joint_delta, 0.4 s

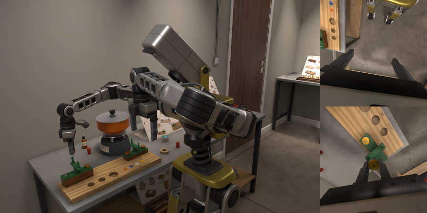R joints 91 82 -98 94 90 -84 40, 393 -472 194, -1 0 -100, 47 88 0, 28. L joints 116 9 -80 107 -62 95 -78, 276 -38 392, 0 0 -100, 0 100 0, 110. Torso joints 482. Base. Camera 790 663 773, -62 -72 -31, -75 66 -3

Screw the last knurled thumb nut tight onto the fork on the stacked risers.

R473444495442502532434490 L505500505493506507497500 T494 B500500500
